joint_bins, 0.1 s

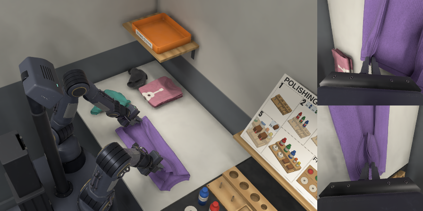R joints -22 8 -7 142 -98 25 10, 388 -173 49, 59 0 -81, 81 0 59, 8. L joints -62 38 -58 131 -20 -10 -55, 467 144 29, 64 -1 -77, -77 0 -64, 7. Torso joints 401. Base. Camera -157 -914 1404, 40 57 -72, 83 -55 3

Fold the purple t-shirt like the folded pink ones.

128 128 128 128 129 128 127 19 128 128 128 128 128 128 128 20 128 128 128 128
